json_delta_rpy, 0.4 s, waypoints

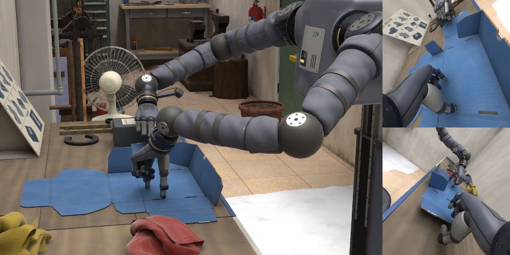R 493 -253 856, 4 30 -95, 12 95 30, 29, tips 16 16 107, 16 78 107, 6 43 74, -10 41 66, -22 39 59. L 550 56 837, 1 -1 -100, -34 94 -1, 44, tips 14 -4 124, 16 -83 125, 6 -43 73, -9 -41 64, -21 -40 58. Base. Camera 818 1546 1372, -23 -94 -24, -97 24 0

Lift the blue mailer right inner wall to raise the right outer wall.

{"right": {"position": {"x": 2.3, "y": 11.6, "z": -28.0}, "rotation": {"roll": 0.3, "pitch": 0.0, "yaw": 0.1}, "grip": 0.31, "thumb": {"thumb_x": 0.0, "thumb_y": 0.0, "thumb_z": -0.3}, "index": {"index_x": 0.4, "index_y": 0.0, "index_z": 0.1}, "middle": {"middle_x": 0.0, "middle_y": 0.0, "middle_z": 0.1}, "ring": {"ring_x": 0.0, "ring_y": 0.1, "ring_z": 0.0}, "little": {"little_x": 0.2, "little_y": 0.0, "little_z": 0.1}}, "left": {"position": {"x": -1.3, "y": 2.8, "z": -18.6}, "rotation": {"roll": 1.1, "pitch": 0.9, "yaw": 0.2}, "grip": 0.51, "thumb": {"thumb_x": 1.4, "thumb_y": 1.4, "thumb_z": 0.1}, "index": {"index_x": -0.6, "index_y": -7.4, "index_z": 0.1}, "middle": {"middle_x": 0.0, "middle_y": 0.0, "middle_z": -0.8}, "ring": {"ring_x": 0.0, "ring_y": 0.0, "ring_z": 0.1}, "little": {"little_x": 0.3, "little_y": 0.0, "little_z": 0.0}}}
